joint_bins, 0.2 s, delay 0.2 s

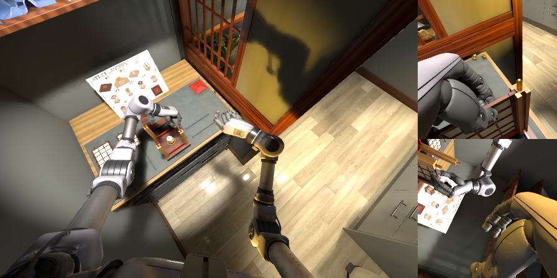R joints 8 -3 100 -110 63 36, 540 -20 423, 91 36 -22, -34 93 11, 50, tips 15 14 124, 23 79 125, 5 79 125, -11 40 66, -27 38 60. L joints 33 19 47 -123 84 118, 554 234 221, -28 -21 -94, -63 77 2, 0, tips 15 -36 124, 21 -52 124, 5 -51 123, -12 -43 56, -28 -40 51. Torso joints 712. Base. Camera 215 7 949, 36 5 -93, 13 -99 0

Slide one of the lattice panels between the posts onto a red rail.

128 128 128 128 128 128 132 128 128 128 128 128 128 128 128 128 128 128 128 128 128 128 128 128 128 128 128 128 10 128 129 128 128 127 128 128 127 128 128 128 128 128 128 128 128 128 128 128
